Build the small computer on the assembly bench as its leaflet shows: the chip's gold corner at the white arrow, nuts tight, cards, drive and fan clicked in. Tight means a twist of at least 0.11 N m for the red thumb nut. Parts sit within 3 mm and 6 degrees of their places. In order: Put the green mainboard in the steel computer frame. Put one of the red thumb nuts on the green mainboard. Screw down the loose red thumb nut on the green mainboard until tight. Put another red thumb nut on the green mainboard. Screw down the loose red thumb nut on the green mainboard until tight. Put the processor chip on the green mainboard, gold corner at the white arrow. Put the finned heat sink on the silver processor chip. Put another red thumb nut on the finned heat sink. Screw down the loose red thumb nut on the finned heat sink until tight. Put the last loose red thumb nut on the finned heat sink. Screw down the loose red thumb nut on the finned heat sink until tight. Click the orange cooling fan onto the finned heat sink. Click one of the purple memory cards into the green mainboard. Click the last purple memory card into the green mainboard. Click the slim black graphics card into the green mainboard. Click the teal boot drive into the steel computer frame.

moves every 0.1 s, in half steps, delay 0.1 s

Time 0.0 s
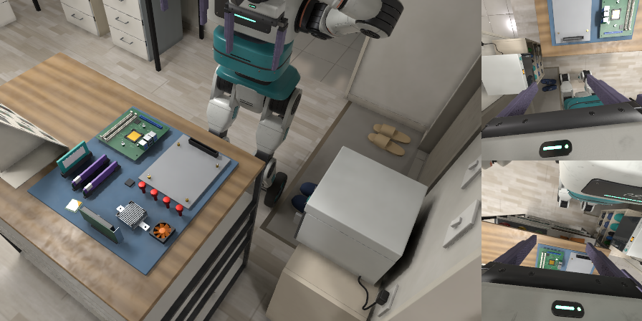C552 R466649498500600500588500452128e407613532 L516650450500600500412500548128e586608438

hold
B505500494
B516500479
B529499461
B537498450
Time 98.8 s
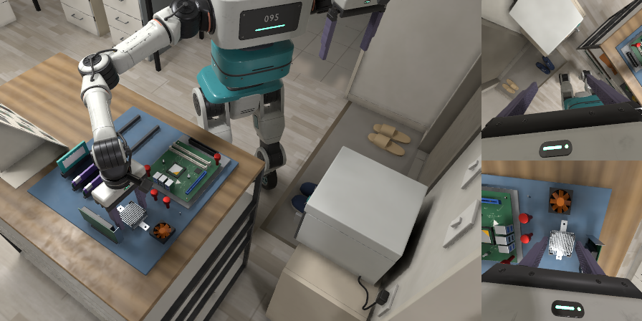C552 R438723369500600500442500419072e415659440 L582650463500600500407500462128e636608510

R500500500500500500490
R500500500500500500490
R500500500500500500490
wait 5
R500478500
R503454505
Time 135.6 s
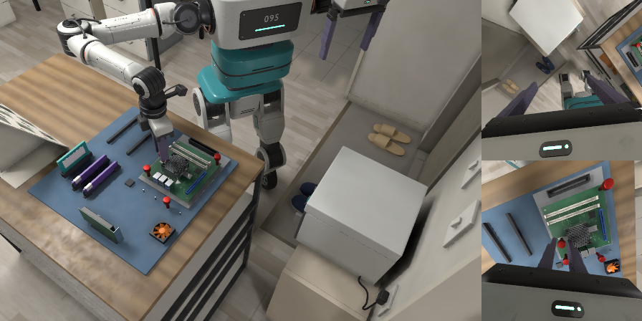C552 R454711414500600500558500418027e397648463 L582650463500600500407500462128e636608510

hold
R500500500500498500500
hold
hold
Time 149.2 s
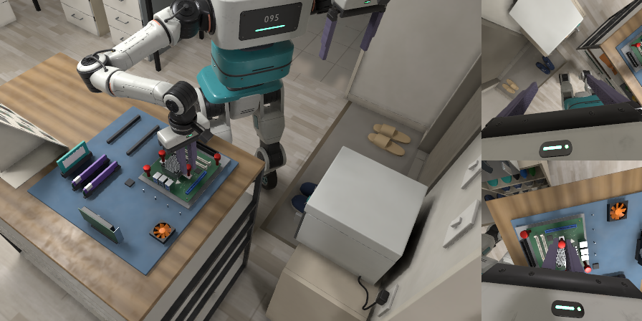C552 R474711401501600500415500448018e413661442 L582650463500600500407500462128e636608510

R499500503502608499500
R501500502500608500500
R501500502502610499500
R501500502502610499500
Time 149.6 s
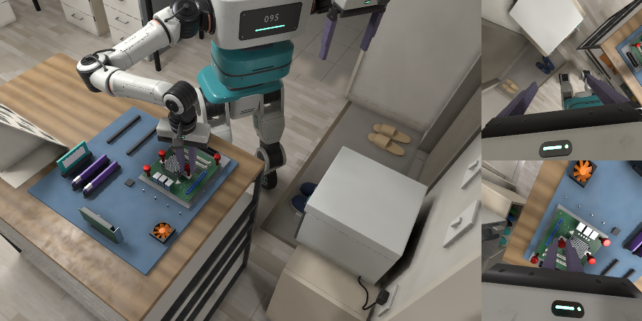C552 R474711401500600500404500528018e413660442 L582650463500600500407500462128e636608510

R501500502502610499500
R501500502502610499500
R501500502502608499500
R501500502502608499500e500496500
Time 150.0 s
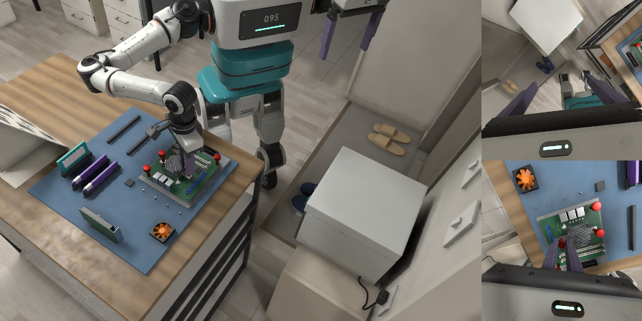C552 R474711401500600500457500590018e413661442 L582650463500600500407500463128e636608510

R503500501502602499515
R502500499502564499509
R502500499502522499500
hold
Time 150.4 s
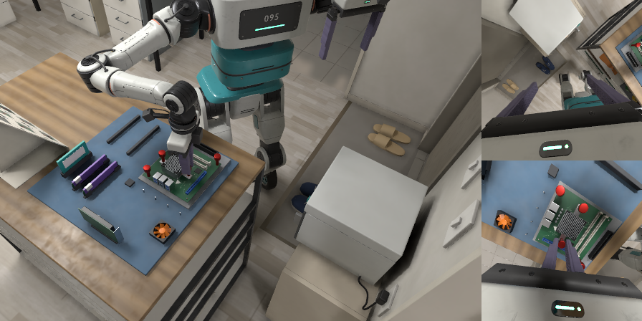C552 R474711401500600500523500597018e413661442 L582650463500600500407500463128e636608510

R500502500500500500500
hold
hold
hold
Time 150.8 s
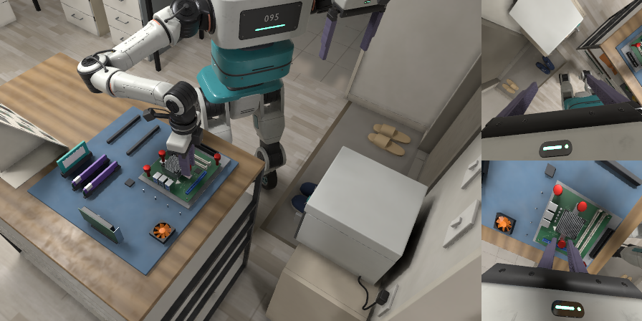C552 R474711401500600500525500597027e413661442 L582650463500600500407500462128e636608510

R500500500500450500500
R500498500500402500500
R500498500500386500500
R500500500500384500500
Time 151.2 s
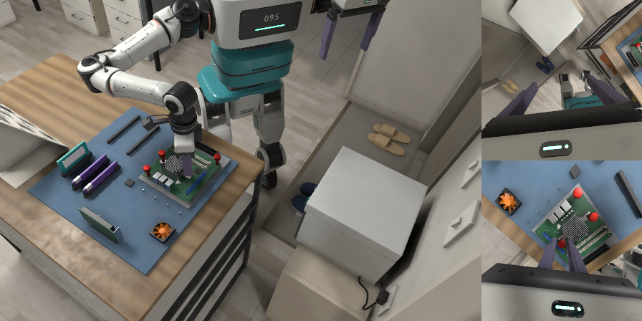C552 R474711401500600500478500598027e413661442 L582650463500600500407500462128e636608510

R500500500498384501500
R500500500498384501500
R500500500500384500500
R500500500500384500500
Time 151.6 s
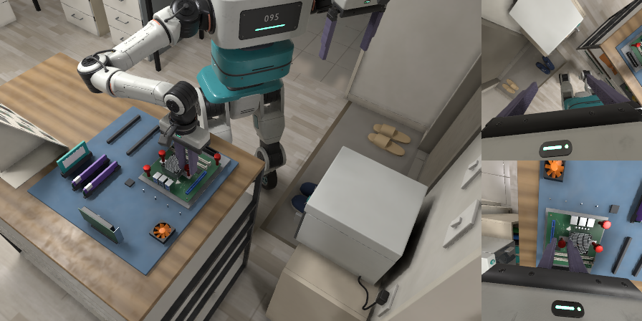C552 R474711401500600500411500545027e413661442 L582650463500600500407500462128e636608510

R500500500500384500500
R500500500500384500500
R500500500500382500500
R500500500499382498500e496492502
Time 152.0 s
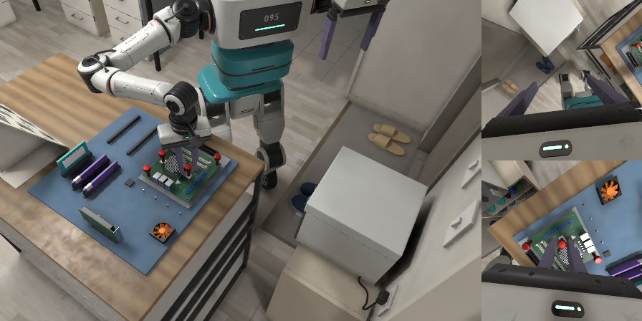C552 R474711401500600500405500470027e414661441 L582650463500600500407500463128e636608510

R500500500499384498500
R500500500500384500500
R500500500500384500500
R499500498500384500500
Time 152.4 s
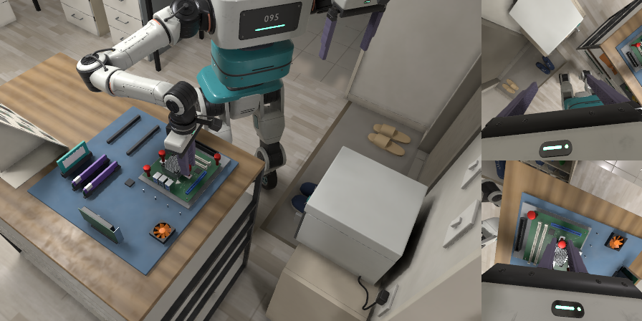C552 R474711401500600500475500403027e413660442 L582650463500600500407500462128e636608510

R500500500500384500500
R500500500500384500500
R500500500500384500500
R500500500500384500500
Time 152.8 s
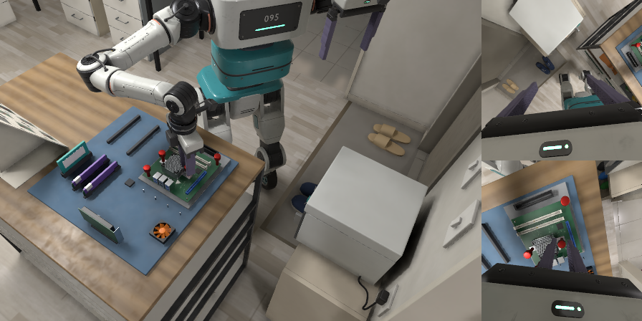C552 R474711401500600500549500413027e413660442 L582650463500600500407500463128e636608510

R500500500500384500500
R500500500500384500500
R500500500500384500500e495494503
R500500500500384500500
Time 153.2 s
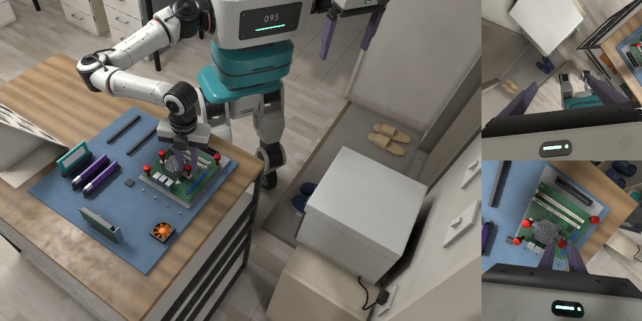C552 R474711401500600500600500494027e413660442 L582650463500600500407500463128e636608510

R500500500500384500500
R500500500500392500473
R500500500500434500500
R500500500500478500500
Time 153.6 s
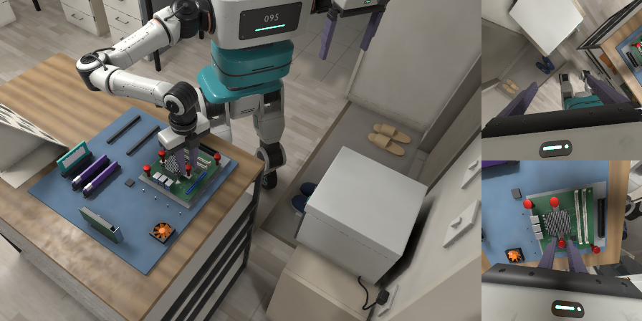C552 R474711401500600500573500568027e413659442 L582650463500600500407500463128e636608510

hold
hold
hold
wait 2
R500500500500548500500
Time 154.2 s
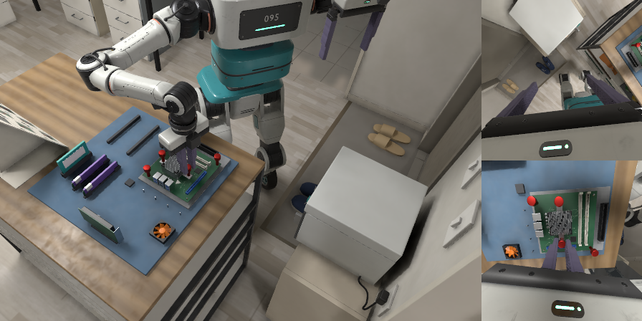C552 R474711401500600500571500571018e413659442 L582650463500600500407500462128e636608510

R500500500500598500500
R500500500500614500500
R500500500500616500500
R500500500500616500500
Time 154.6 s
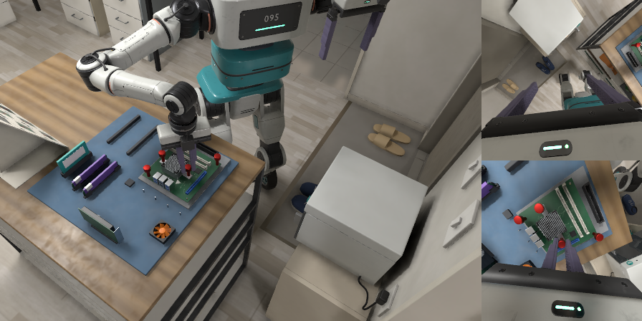C552 R474711401500600500598500521018e413660442 L582650463500600500407500463128e636608510

R500500500500616500500e498498501
R500500500500616500500
R500500500500616500500
R500500500500616500500
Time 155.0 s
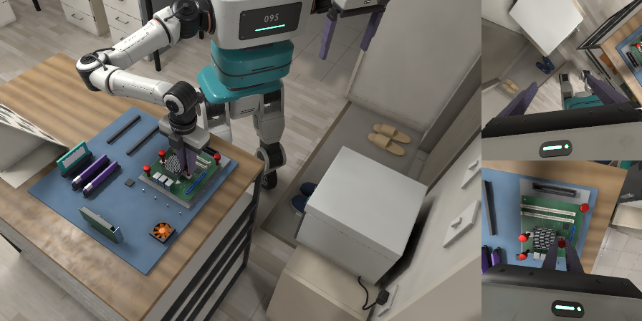C552 R474711401500600500578500437018e413660442 L582650463500600500407500462128e636608510

R500500500502618499500
R500500500502618499500
R500500500500616500500
R500500500500616500500e498498501
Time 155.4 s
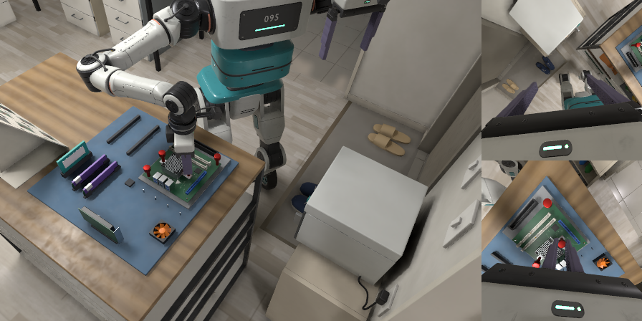C552 R474711401500600500500500400018e413660442 L582650463500600500407500463128e636608510

R500500500500616500500
R500500500500616500500
R500500500502616499500
R500500500502616499500
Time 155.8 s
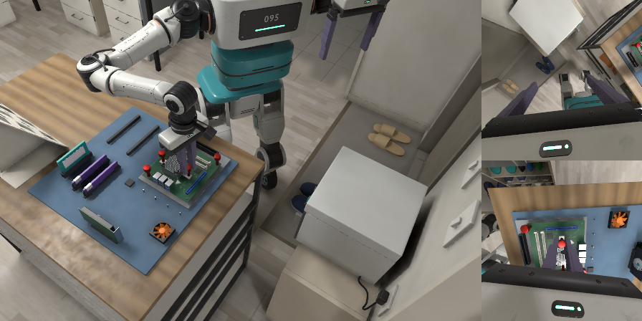C552 R474711401500600500430500428018e413660442 L582650463500600500407500462128e636608510

R500500500500616500500
R500500500500616500500e498496501
R500500500500618500500
R500500500500618500500
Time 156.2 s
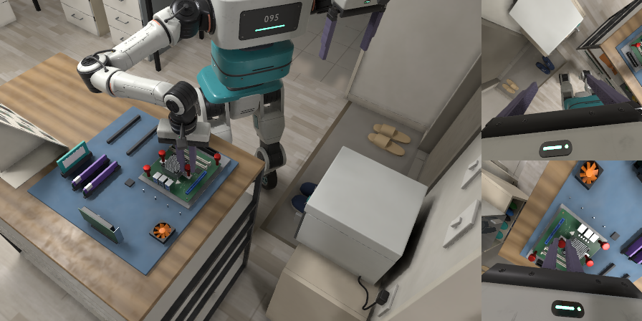C552 R474711401500600500402500519018e413660442 L582650463500600500407500463128e636608510

R500500500500616500500
R500500500500616500500
R500500500500616500500
R500500500500616500500
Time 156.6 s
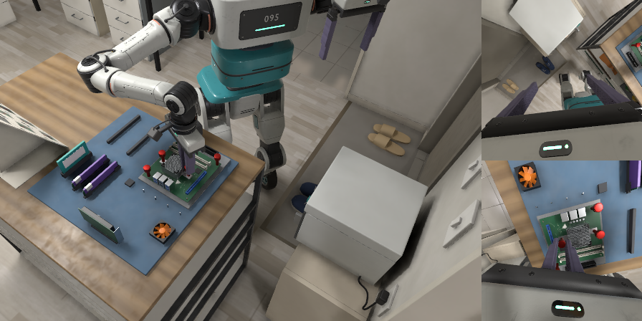C552 R474711401500600500453500588018e413661442 L582650463500600500407500463128e636608510

R500500500500608500515
R500500500500568500509
hold
hold
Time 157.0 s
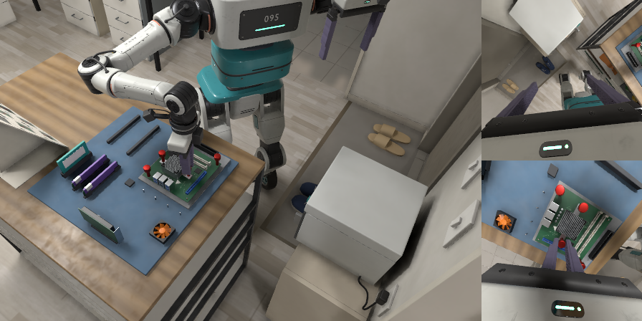C552 R474711401500600500521500598018e414662442 L582650463500600500407500463128e636608510

hold
hold
hold
hold
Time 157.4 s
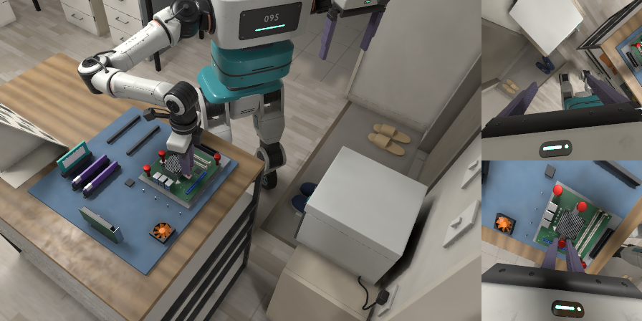C552 R474711401500600500525500597019e414662442 L582650463500600500407500462128e636608510

hold
hold
R500500500500452500500
R500500500500402500500
R500500500500386500500
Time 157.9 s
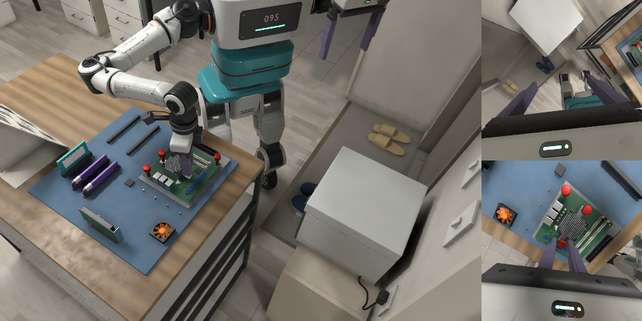C552 R474711401500600500500500600027e414662442 L582650463500600500407500462128e636608510

R500500500500384500500e495494503
R500500500500384500500
R500500500500384500500
R500500500500384500500
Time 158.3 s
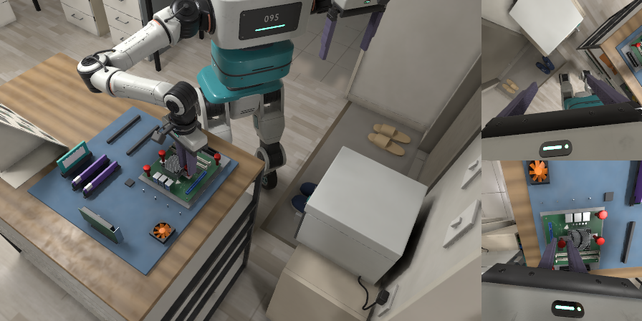C552 R474711401500600500430500572027e413661442 L582650463500600500407500462128e636608510

R500500500500384500500
R500500500499384498500
R500500500499384498500
R500500500500384500500
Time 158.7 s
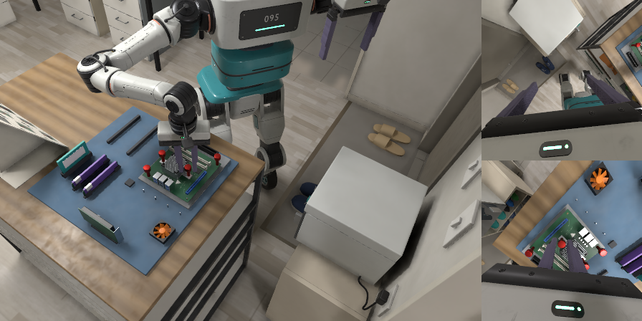C552 R474711401500600500402500481027e413661442 L582650463500600500407500463128e636608510

R502500499500384500500
R502500499500384500500
R500500500500384500500e495494503
R500500500500382500500
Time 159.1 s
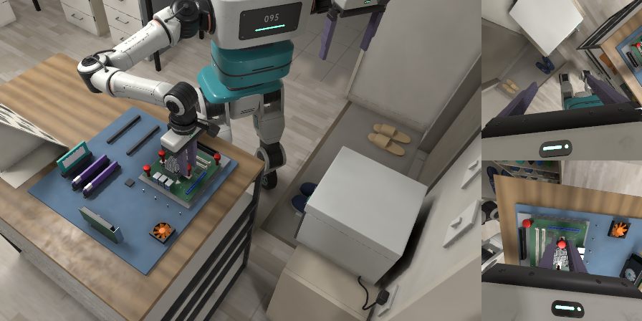C552 R474711401500600500453500412027e413661441 L582650463500600500407500463128e636608510

R500500500500384500500
R500500500499384498500
R499500498499384498500
R500500500500384500500
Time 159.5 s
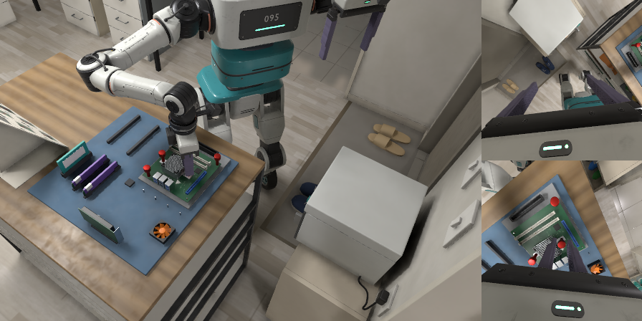C552 R474711401500600500528500404027e413660442 L582650463500600500407500463128e636608510

R500500500498384501500
R500500500498384501500
R498500501500384500500
R500500500500384500500
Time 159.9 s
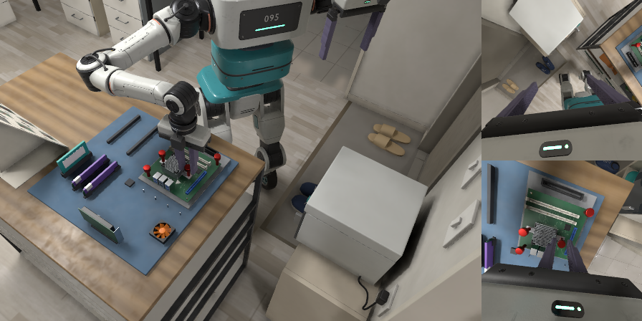C552 R474711401500600500596500471027e413660442 L582650463500600500407500462128e636608510

R500500500500384500500
R500500500500384500500e501490497
R500500500498392501473
R500500500498432501500
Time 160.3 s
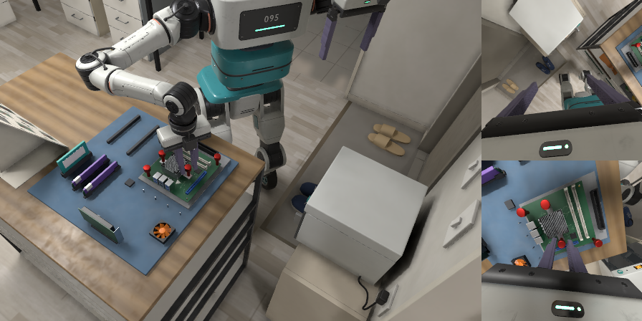C552 R474711401501600500583499555027e413659442 L582651463500600500407500462128e636608510

R500500500
hold
R500500500500500500500
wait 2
R500500500500550500500
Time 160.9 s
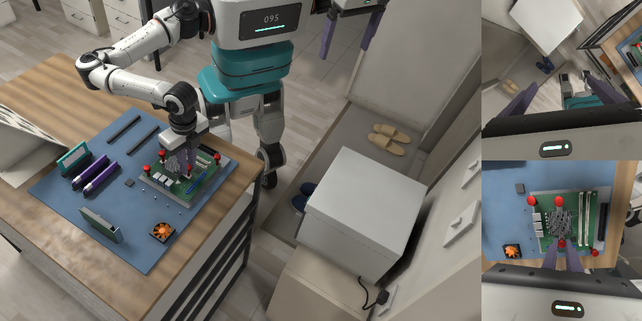C552 R474711401500600500570500571018e413659442 L582650463500600500407500463128e636608510

R500500500500598500500
R500500500502614499500
R500500500502616499500
R500500500500616500500
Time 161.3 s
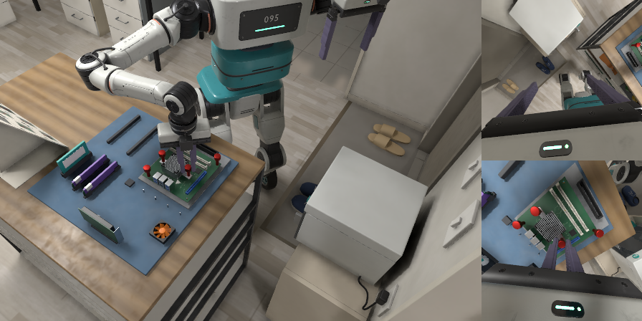C552 R474711401500600500600500509018e413659442 L582650463500600500407500463128e636608510

R500500500500616500500
R500500500502616499500
R500500500502616499500
R500500500500618500500
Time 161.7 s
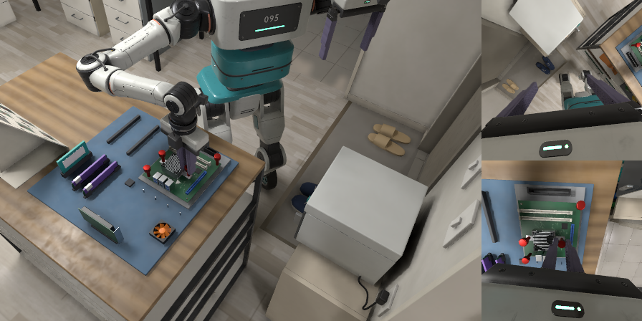C552 R474711401500600500570500429018e413660442 L582650463500600500407500463128e636608510

R500500500500618500500
R500500500500616500500
R500500500500616500500
R500500500500616500500e500494500
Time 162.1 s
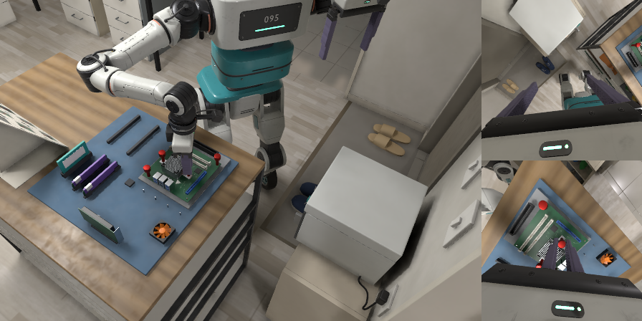C552 R474711401500600500489500401018e413660442 L582650463500600500407500462128e636608510

R500500500500616500500
R500500500500616500500
R500500500500616500500
R500500500500616500500
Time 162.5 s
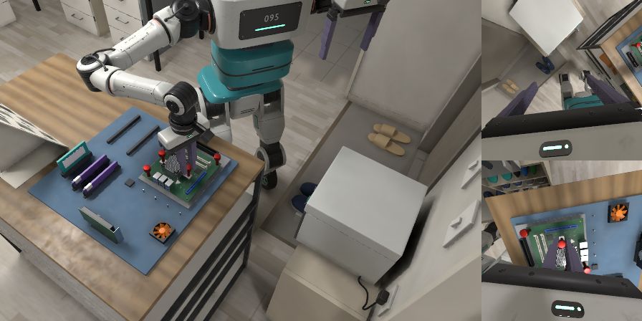C552 R474711401500600500416500446018e413660442 L582650463500600500407500462128e636608510

R500498500500616500500
R500498500500616500500
R500498500500616500500
R500498500500616500500
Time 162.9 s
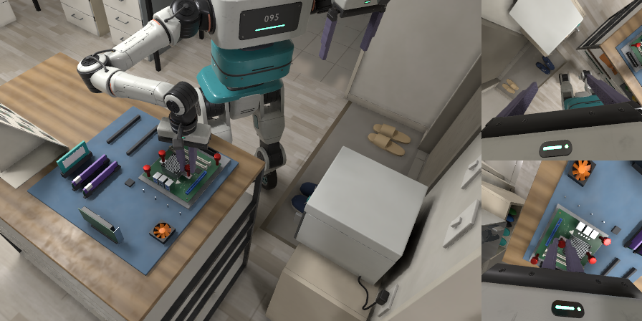C552 R474711401500600500405500530018e413661442 L582650463500600500407500462128e636608510

R500498500500616500500
R500498500500616500500e496498502
R500498500500618500500
R500498500500618500500
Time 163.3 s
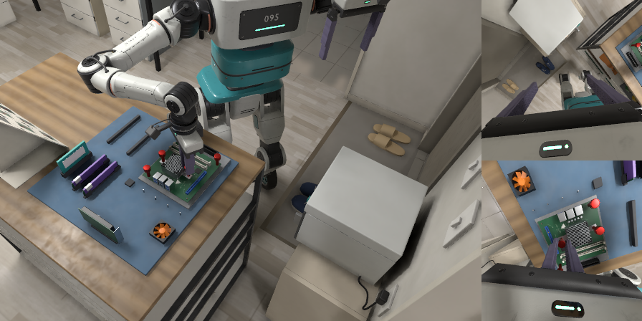C552 R474711401500600500463500593018e413661442 L582650463500600500407500462128e636608510

R500498500499608498514
R500500500500566500509
R500500500500524500500
hold
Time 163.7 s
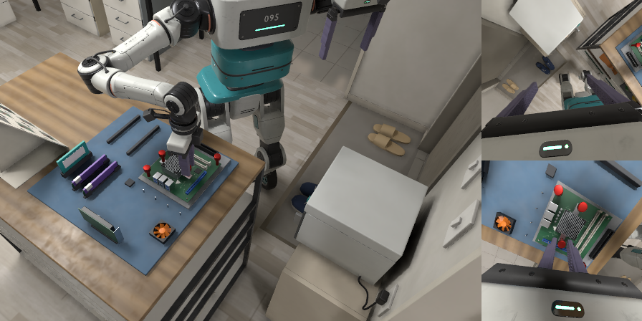C552 R474711401500600500524500597026e414661442 L582650463500600500407500463128e636608510

hold
hold
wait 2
R500500500500450500500
R500500500500400500500
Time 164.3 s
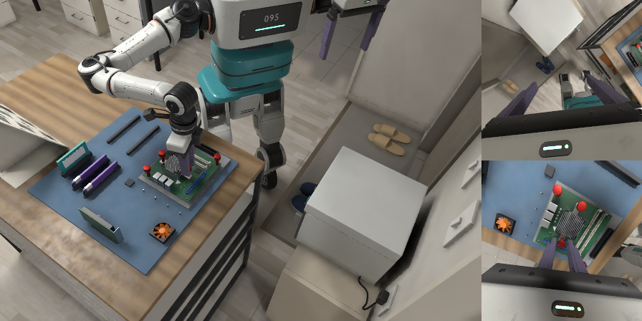C552 R474711401500600500526500597027e413661442 L582650463500600500407500463128e636608510

R500500500500384500500
R500500500500384500500
R500500500500384500500
R500500500500384500500
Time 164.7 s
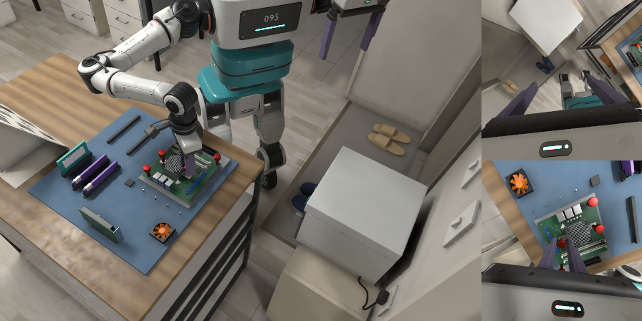C552 R474711401500600500448500585027e413661442 L582650463500600500407500463128e636608510

R500500500500384500500e495492503
R500500500499384498500
R500500500499384498500
R500500500500384500500
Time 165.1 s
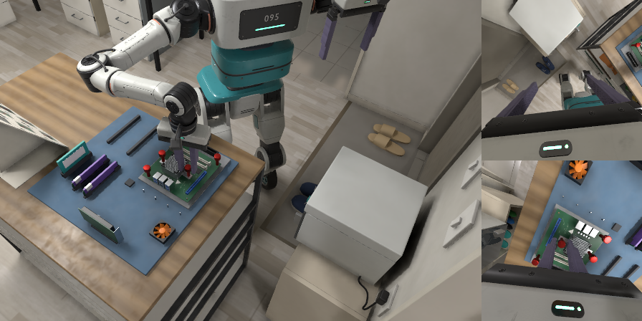C552 R474711401500600500401500513027e413660442 L582650463500600500407500463128e636607510

R500500500498384501500
R502500499498384501500
R500500500500384500500
R500500500500382500500
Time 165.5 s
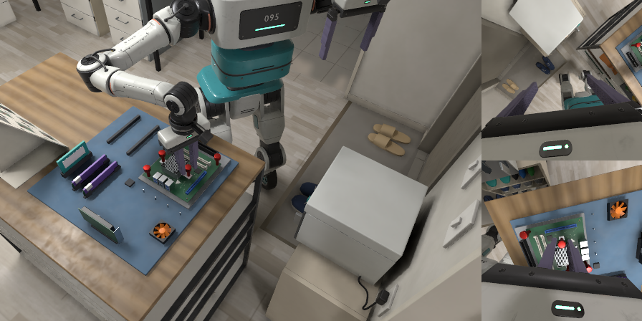C552 R474711401500600500427500432027e413660442 L582650463500600500407500462128e636608510

R500500500500382500500
R500500500500384500500
R500500500500384500500
R500500500500384500500
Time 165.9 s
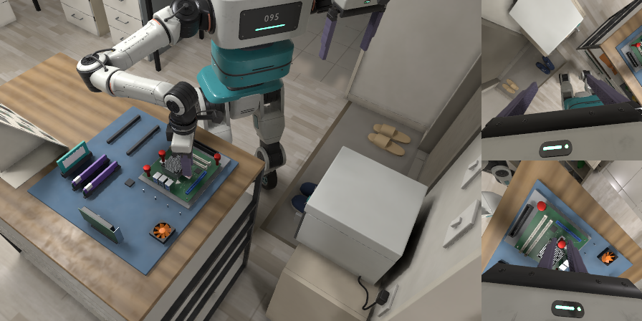C552 R474711401500600500507500400027e413660442 L582650463500600500407500462128e636608510

R500500500500384500500
R500500500500384500500
R500500500500384500500
R500500500500384500500e501490497
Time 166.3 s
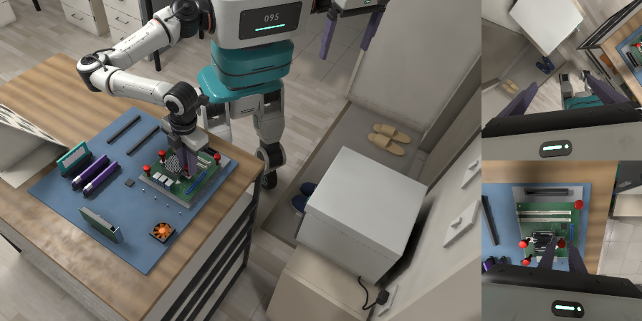C552 R474711401500600500582500442027e413660442 L582650463500600500407500462128e636608510

R500500500500384500500
R500498500498384501500
R500500500498384501500
R498500501500392500473
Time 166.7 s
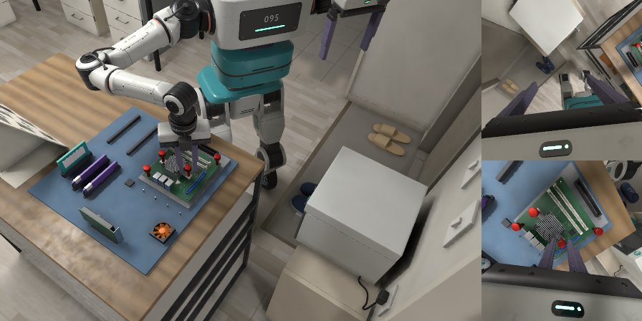C552 R474711401500600500596500527027e413659442 L582650463500600500407500463128e636608510

R500500500500432500500
hold
R500500500
R500500500500500500500
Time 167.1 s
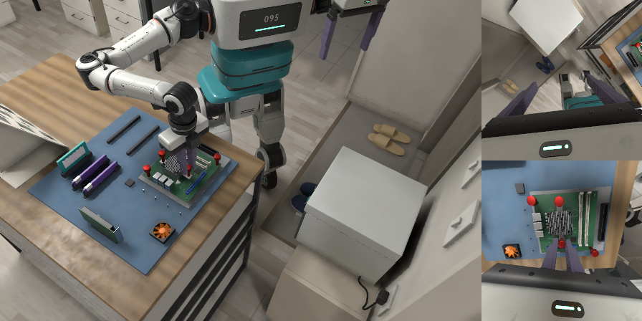C552 R474711401500600500570500571018e413659442 L582650463500600500407500463128e636608510

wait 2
R500500500500550500500
R500500500500598500500
R500500500500614500500
R500500500500616500500
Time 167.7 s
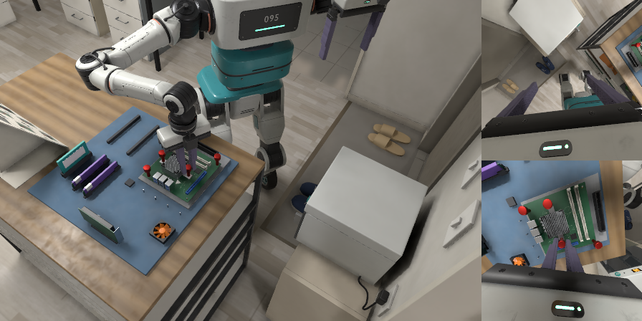C552 R474711401500600500591500542018e413659442 L582650463500600500407500463128e636608510

R500500500502618499500
R500500500502616499500
R500500500500616500500
R500500500500616500500
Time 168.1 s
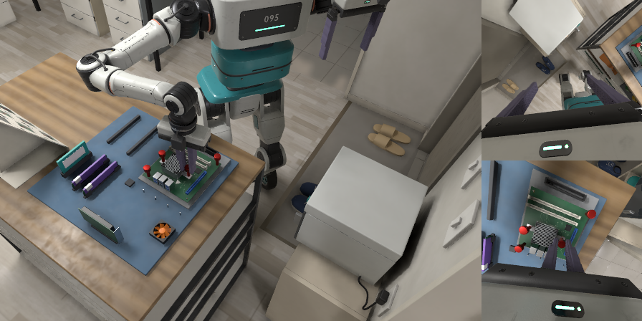C552 R474711401500600500590500456018e413660442 L582650463500600500407500462128e636608510

R500500500502616499500e498496501
R500500500500616500500
R500500500500618500500
R500500500500618500500
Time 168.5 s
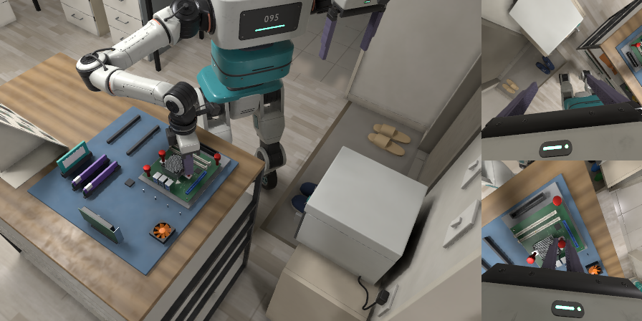C552 R474711401500600500523500403018e413660442 L582650463500600500407500463128e636608510

R500500500500616500500
R500500500502616499500
R500500500502616499500
R500500500500616500500
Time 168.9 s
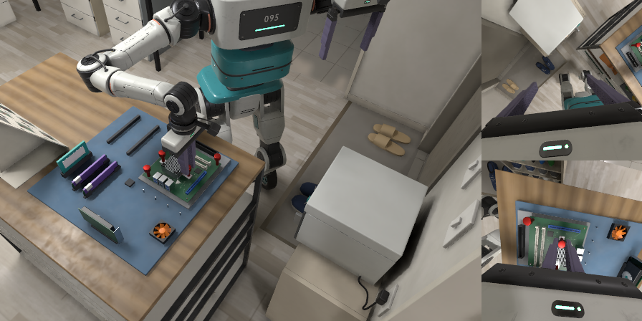C552 R474711401500600500439500421018e413660442 L582650463500600500407500462128e636608510

R500500500500616500500
R500500500500616500500e498496501
R500500500500618500500
R500500500500618500500
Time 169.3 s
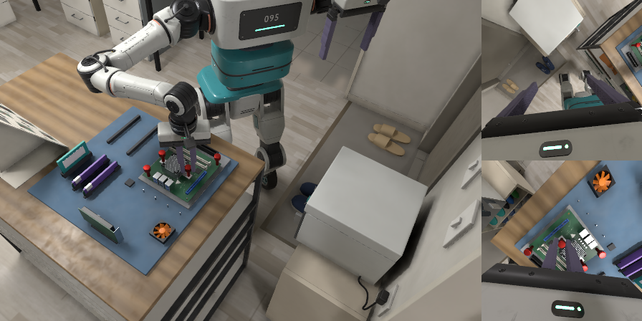C552 R474711401500600500400500497018e413660442 L582650463500600500407500463128e636608510

R500500500500616500500
R500500500500616500500
R500500500500616500500
R500500500500616500500
